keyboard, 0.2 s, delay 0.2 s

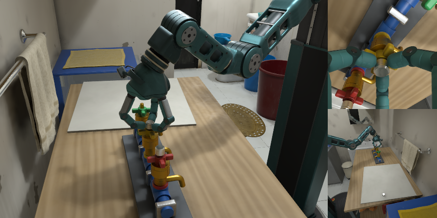R -34 369 612, 0 100 -1, 95 0 31, 19, tips 0 -18 136, 14 8 136, -17 10 136. Base. Camera 504, 0 46 89, 100 0 0

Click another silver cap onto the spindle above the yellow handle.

> r14 w1 z13 thumb 0 -3 0 index 2 2 0 middle -1 1 0
